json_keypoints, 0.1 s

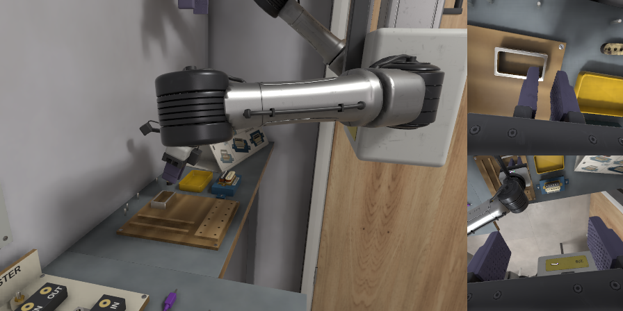R 500 30 487, 0 0 -100, 0 -100 0, 94. L 528 133 74, 37 -1 -93, 0 -100 1, 18. Base. Camera 211 849 381, 20 -93 -31, -97 -22 3
{"right": {"points": [499.7, 30.3, 607.1, 499.7, 87.3, 487.2, 499.7, -26.7, 487.1]}, "left": {"points": [483.7, 134.2, 185.4, 528.0, 114.3, 74.0, 528.1, 152.4, 73.7]}, "base": [0.0, 0.0, 0.000]}

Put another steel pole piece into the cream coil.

{"right": {"points": [500.0, 30.3, 607.2, 500.0, 87.3, 487.2, 500.0, -26.7, 487.2]}, "left": {"points": [523.6, 167.4, 185.1, 568.4, 148.0, 73.9, 568.6, 186.2, 73.8]}, "base": [-0.1, 0.0, 0.000]}
